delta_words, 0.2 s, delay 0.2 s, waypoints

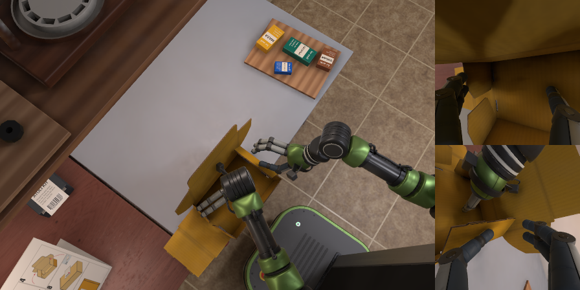R 131 1079 322, -88 45 17, -33 -82 47, 48, tips 0 -32 145, 12 33 147, -12 33 147. L 8 1193 216, -43 89 -17, 69 44 57, 126, tips 0 75 145, 12 -74 146, -12 -74 146. Base. Camera 1994, 0 95 31, 100 0 0

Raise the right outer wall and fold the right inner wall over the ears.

R left 8 down 28 away 1 tipnear 27 cw 17 tipleft 24 open 1t500497501i500500500m500500500 L left 3 down 10 near 4 tipnear 2 ccw 1 tipleft 1 close 9t500492504i500502501m500508504 B500500500
